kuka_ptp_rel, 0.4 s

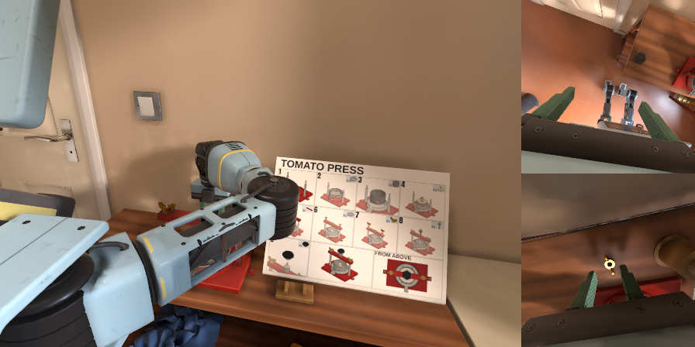R joints 127 45 -89 88 -88 93 -134, 584 -274 51, -2 1 -100, -4 -100 -1, 40. L joints 164 40 -79 102 130 -115 75, 388 191 351, 0 0 -100, 0 -100 0, 110. Torso joints 277. Base. Camera -105 -489 484, 93 10 -36, 12 -99 4

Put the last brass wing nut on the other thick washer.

R: PTP_REL {A1 -0.55, A2 0.21, A3 -0.23, A4 0.26, A5 -0.80, A6 -0.73, A7 -0.13}
